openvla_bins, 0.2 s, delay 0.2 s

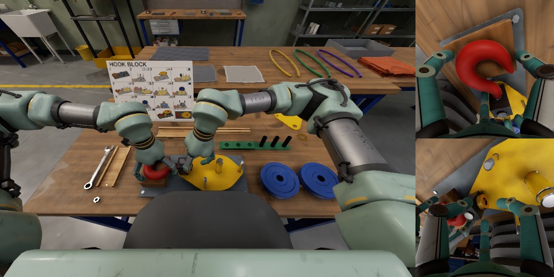R -49 80 496, -25 62 74, 49 74 -46, 50, tips 0 -33 147, 28 17 146, -28 16 147. L -183 108 521, 1 65 76, -17 -75 64, 116, tips 0 66 146, 58 -33 146, -57 -33 147. Base. Head 0 50. Camera 1360, 0 -64 -77

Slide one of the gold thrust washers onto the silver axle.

128 128 128 128 128 128 90 128 128 128 128 128 128 128 128 128 128 119 118 128 128 128 210 128 128 128 128 128 128 128 128 128 128 128 128 128 128
